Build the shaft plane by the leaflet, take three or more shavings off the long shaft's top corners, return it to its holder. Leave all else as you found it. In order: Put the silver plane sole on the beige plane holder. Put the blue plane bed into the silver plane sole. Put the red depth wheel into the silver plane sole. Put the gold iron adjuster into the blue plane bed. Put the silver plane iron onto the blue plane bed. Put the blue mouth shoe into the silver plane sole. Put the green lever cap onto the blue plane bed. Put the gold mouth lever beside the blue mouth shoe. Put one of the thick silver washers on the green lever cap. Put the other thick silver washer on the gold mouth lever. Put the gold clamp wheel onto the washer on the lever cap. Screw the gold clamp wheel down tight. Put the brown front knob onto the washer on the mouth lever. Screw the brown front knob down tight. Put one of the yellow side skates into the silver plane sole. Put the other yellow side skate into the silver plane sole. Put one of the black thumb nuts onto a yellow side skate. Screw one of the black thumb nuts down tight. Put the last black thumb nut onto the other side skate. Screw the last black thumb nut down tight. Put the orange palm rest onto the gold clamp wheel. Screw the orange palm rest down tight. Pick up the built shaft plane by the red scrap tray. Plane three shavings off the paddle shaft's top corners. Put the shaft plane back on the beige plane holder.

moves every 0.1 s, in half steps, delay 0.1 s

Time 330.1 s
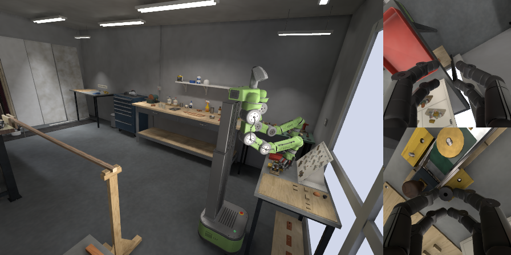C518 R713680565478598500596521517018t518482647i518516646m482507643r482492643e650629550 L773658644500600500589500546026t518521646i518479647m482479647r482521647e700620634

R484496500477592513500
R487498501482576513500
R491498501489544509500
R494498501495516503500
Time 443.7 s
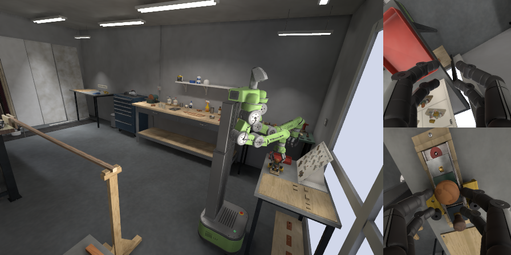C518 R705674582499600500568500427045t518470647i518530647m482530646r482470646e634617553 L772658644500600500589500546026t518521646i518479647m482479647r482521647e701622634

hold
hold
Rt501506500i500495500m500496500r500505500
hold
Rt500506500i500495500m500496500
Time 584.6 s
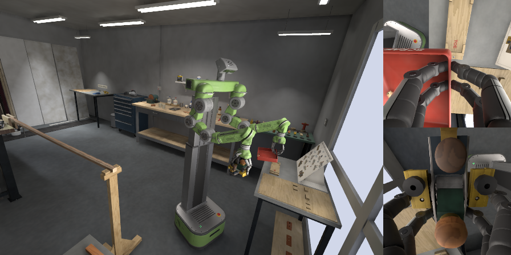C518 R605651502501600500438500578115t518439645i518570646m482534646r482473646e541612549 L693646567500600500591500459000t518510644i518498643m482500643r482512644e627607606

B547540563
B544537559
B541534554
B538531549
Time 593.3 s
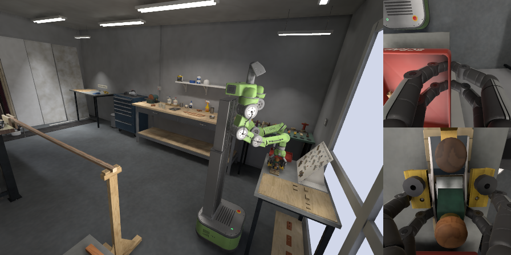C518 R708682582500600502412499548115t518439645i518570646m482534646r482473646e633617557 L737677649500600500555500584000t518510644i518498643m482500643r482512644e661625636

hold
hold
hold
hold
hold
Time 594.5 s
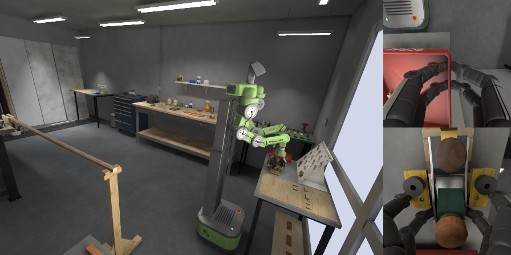C518 R708683582500600502413499549115t518439645i518570646m482534646r482473646e634618557 L736680649500600500555500584000t518510644i518498643m482500643r482512644e661626636

R497496499 L497520497
R496494499 L497518499
R496494499 L496516499
R496494499 L496512499
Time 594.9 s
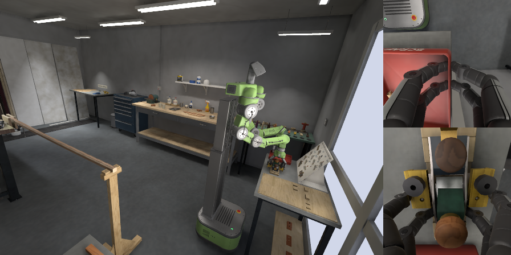C518 R708685582500600502413499549115t518439645i518570646m482534646r482473646e634618557 L737685649500600500555500584000t518510644i518498643m482500643r482512644e661627636

R498494501 L496512499499500498500t500475485i500537470
R498494501 L496510499
L496506499
R496492499
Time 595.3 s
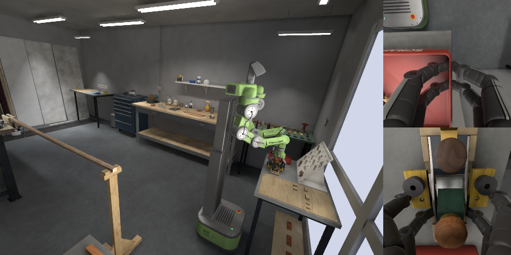C518 R708686582500600502413499549115t518439645i518570646m482534646r482473646e634619557 L737688649500600500555500584000t518510644i518498643m482500643r482512644e660629635

hold
hold
hold
hold
L497496499
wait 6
Rt500522502i500466505m500471492r500525492 Lt500486493i500521487m500521486r500478489
Rt500499500i500500501m500499500r500501500 L497498499t500501500i500501500m500501500r500499500
Ri500501500m500501500r500499500 Li500499500m500499500r500501500
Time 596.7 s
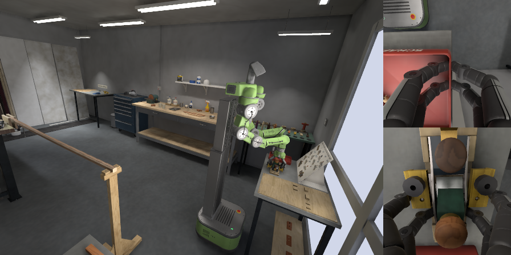C518 R708686582500600502413499549115t518438645i518570646m482534646r482473646e634619557 L737688649500600500555500584000t518511644i518498643m482500643r482512644e660629635

Rt500499500i500501500m500501500r500499500 Lt500501500i500499500m500499500r500501500
Rt500499500i500501501m500501500r500499500 Lt500501499i500499499m500499499r500501499
Rt500498500i500501501m500501500r500498500 Lt500502499i500498499m500498499r500501499
Rt500497500i500501501m500513500r500487500 Lt500510501i500485501m500485501r500509500
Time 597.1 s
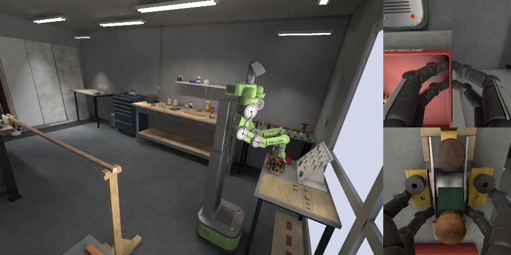C518 R708685582501600502413500549122t518436645i518573646m482537647r482470646e634618557 L737688649500600500555500584002t518513644i518496644m482497644r482515645e660629635

Rt500495501m500523500r500475500 Lt500511502i500482502m500481502r500510501
Rt500493501m500529499r500467500 Lt500508502m500484503r500508502
Rt500494502m500527499r500466500 Lt500502501m500491502r500502501
Lt500499501i500497501m500496501r500499501
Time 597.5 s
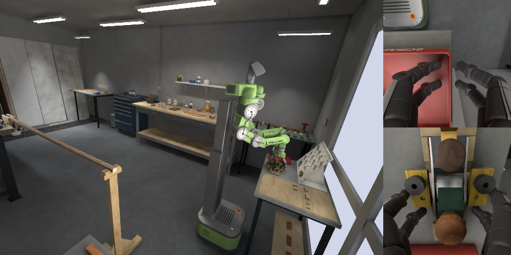C518 R708685582500600502413499549126t518430646i518575647m482557647r482449647e634618558 L737688649500600500555500584027t518524646i518480646m482481645r482523645e661629635

hold
hold
hold
hold
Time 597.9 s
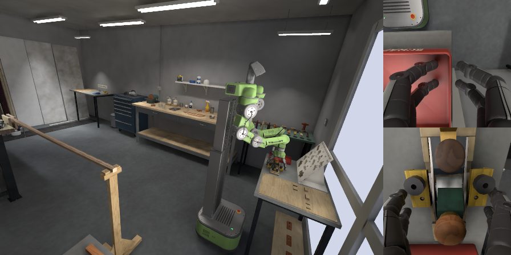C518 R708685582500600502413499549126t518426647i518574647m482574646r482426647e634618557 L737688649500600500555500584029t518523647i518477646m482478646r482523646e661629635

R497498499
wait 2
R497488499 L497488499
R497472499 L497474499
R497458499 L496460499
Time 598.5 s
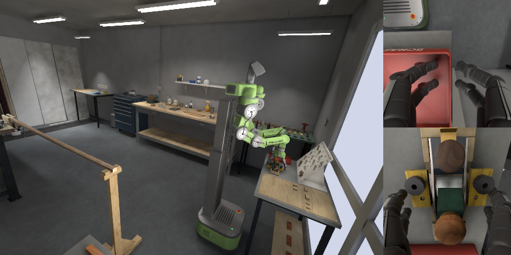C518 R708684582500600502413499549126t518426647i518574647m482574646r482426647e634618557 L737688649500600500555500584029t518523647i518477646m482478646r482522646e661629635

R498452501 L496452499
R498446501 L497444499
R496440499 L497436499
R497428499 L497432499
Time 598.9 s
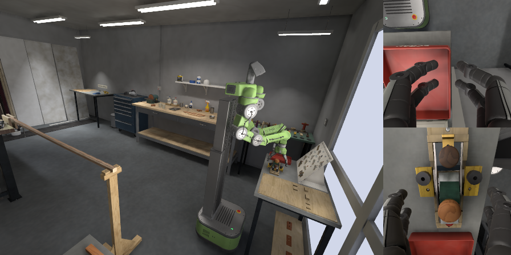C518 R708674582501600502413500549126t518426647i518574647m482574646r482426647e634615557 L737678649501600500555500584029t518523647i518477646m482478646r482522646e661626636

R498416501 L497430499
R498422501 L498434501
R497438499 L498446501
R497458499 L497464499
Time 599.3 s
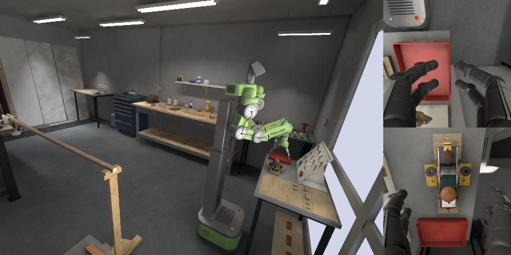C518 R708658582501600502413500549126t518426647i518574647m482574646r482426647e635608558 L737663649501600500555500584029t518523647i518477646m482478646r482522646e663620636

L497484499
hold
hold
hold
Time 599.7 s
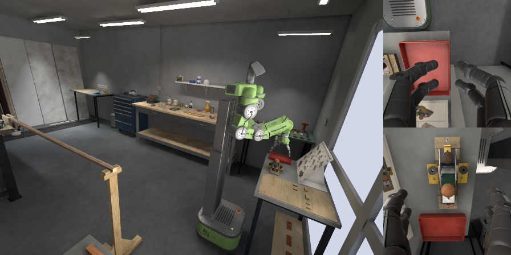C518 R708653582500600502413499549126t518426647i518574647m482574646r482426647e635605558 L737658649501600499555500584029t518523647i518477646m482478646r482522646e664617636

L496498499
hold
hold
hold
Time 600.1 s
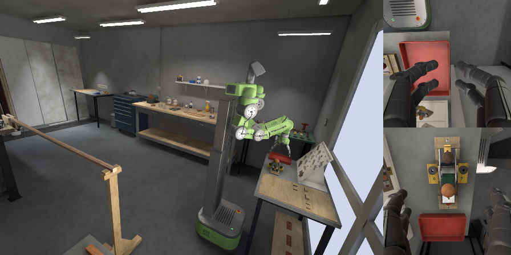C518 R708653582500600502413499549126t518426647i518574647m482574646r482426647e635605558 L737658649500600499555500584029t518523647i518477646m482478646r482522646e663617636

R497498499
hold
hold
hold
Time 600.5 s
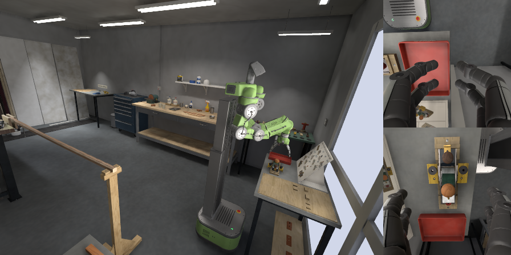C518 R708653582500600502413499549126t518426647i518574647m482574646r482426647e635605558 L737658649500600500555500584029t518523647i518477646m482478646r482522646e663617636

done
